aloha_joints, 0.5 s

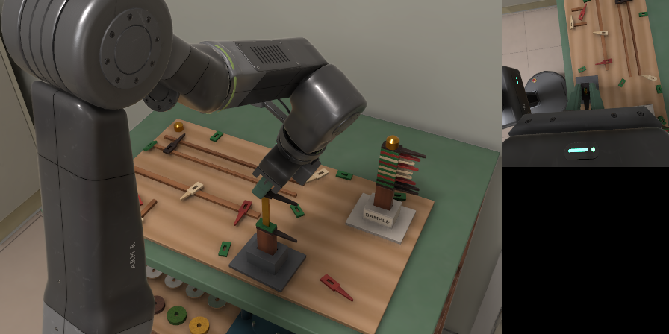R joints 18 24 90 30 71 75, 470 -85 1023, 12 46 -88, 97 -25 0, 16. Torso joints 447. Base. Camera -165 -300 1655, 70 26 -66, 31 -95 -4
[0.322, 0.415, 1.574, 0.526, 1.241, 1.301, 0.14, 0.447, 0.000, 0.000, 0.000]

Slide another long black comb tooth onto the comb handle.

[0.324, 0.520, 1.637, 0.563, 1.098, 1.204, 0.00, 0.447, 0.000, 0.000, 0.000]
